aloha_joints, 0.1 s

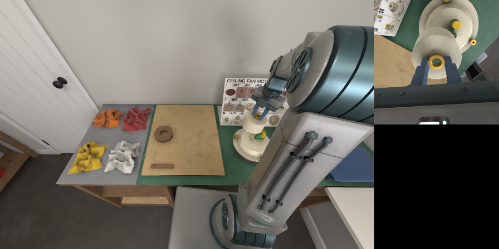R joints 0 11 -18 110 4 60 27, 468 -119 261, 0 0 -100, -73 -68 0, 29. Torso joints 530. Base. Camera 0 158 716, 64 7 -77, 10 -99 0
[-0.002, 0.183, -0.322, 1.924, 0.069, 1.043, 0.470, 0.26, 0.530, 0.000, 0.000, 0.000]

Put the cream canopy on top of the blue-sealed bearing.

[0.060, 0.189, -0.351, 1.935, 0.074, 1.030, 0.377, 0.00, 0.530, 0.000, 0.000, 0.000]
